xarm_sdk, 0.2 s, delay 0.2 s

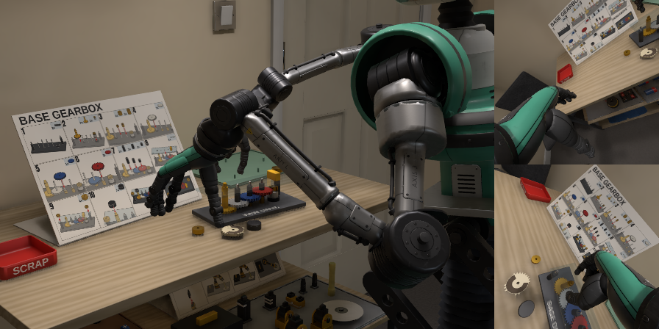R 529 79 128, -1 0 -100, 91 41 -1, 23, tips 15 21 124, 15 73 126, 6 44 75, -10 40 66, -22 39 60. L 315 456 174, 0 0 -100, -100 0 0, 96, tips 15 12 123, 21 -106 124, 4 -106 125, -13 -107 122, -28 -104 102. Base. Camera -414 1284 580, 57 -77 -28, -80 -59 0
right.set_servo_cartesian([528.6, 79.0, 127.9, -179.5, 0.0, 114.3])
right.set_gripper_position(204)
right.move_thumb(15.2, 20.6, 124.5)
right.move_index(15.1, 73.4, 125.5)
right.move_middle(5.9, 43.8, 74.5)
right.move_ring(-10.3, 39.9, 66.1)
right.move_little(-21.7, 39.0, 59.9)
left.set_servo_cartesian([315.0, 456.0, 174.3, 180.0, 0.0, -90.0])
left.set_gripper_position(850)
left.move_thumb(15.0, 12.0, 123.1)
left.move_index(21.1, -105.7, 124.2)
left.move_middle(4.0, -106.2, 125.3)
left.move_ring(-12.6, -106.9, 121.5)
left.move_little(-28.2, -104.4, 102.2)
base.move(0.0, 0.0, 0.0)

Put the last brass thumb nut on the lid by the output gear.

right.set_servo_cartesian([526.0, 162.8, 123.0, -179.6, -0.2, 132.7])
right.set_gripper_position(206)
right.move_thumb(15.3, 20.5, 124.6)
right.move_index(14.9, 73.5, 125.5)
right.move_middle(5.8, 43.7, 74.6)
right.move_ring(-9.8, 39.9, 65.9)
right.move_little(-21.5, 39.0, 60.0)
left.set_servo_cartesian([315.0, 456.1, 173.8, 180.0, 0.0, -90.0])
base.move(-0.1, 0.0, 0.0)
